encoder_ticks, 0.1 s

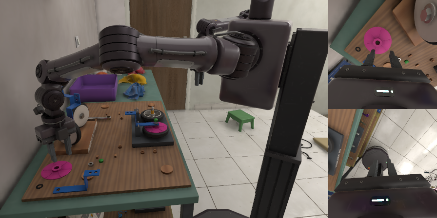R joints 131 68 -124 137 -83 13 -8, 335 -259 184, 0 0 -100, -29 -96 0, 26. L joints 100 49 -126 61 -69 19 -87, 554 456 76, -1 0 -100, -17 -98 0, 42. Torso joints 764. Base. Camera -51 848 531, 43 -81 -40, -88 -48 2
3537,2826,634,3610,1107,2190,1955,26,3191,2610,618,2747,1266,2265,1062,42,764,0,0,2048

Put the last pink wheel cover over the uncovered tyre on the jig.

3537,2827,634,3611,1106,2191,1956,26,3160,2564,607,2650,1280,2305,1027,42,764,0,0,2048
